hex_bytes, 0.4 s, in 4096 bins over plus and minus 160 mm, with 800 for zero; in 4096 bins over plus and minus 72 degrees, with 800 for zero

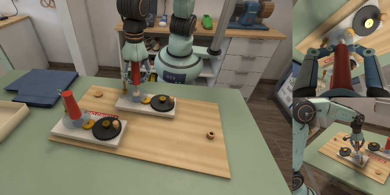R -37 345 522, -1 100 -1, 24 -1 -97, 33, tips 0 -23 146, 22 13 146, -22 13 146. Base. Camera 1318, 1 65 76, 100 -1 0

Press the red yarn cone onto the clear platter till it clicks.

7FE7FB87B800800800DE9800800800800800800800800800800800800
